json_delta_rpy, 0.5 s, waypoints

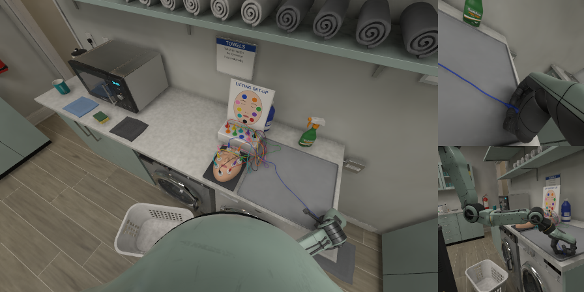R 391 -454 1, 5 -1 -100, 62 -78 4, 0, tips 22 42 127, 25 68 130, 8 52 86, -13 49 76. Base. Camera 104 8 912, 60 7 -80, 11 -99 0

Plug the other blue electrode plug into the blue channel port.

{"arm": {"position": {"x": 0.2, "y": -0.2, "z": 22.3}, "thumb": {"thumb_x": 0.1, "thumb_y": 4.1, "thumb_z": -0.7}, "index": {"index_x": 0.5, "index_y": -3.0, "index_z": -1.0}, "middle": {"middle_x": 0.0, "middle_y": 0.1, "middle_z": -6.6}, "ring": {"ring_x": 0.0, "ring_y": 1.1, "ring_z": -4.8}}}
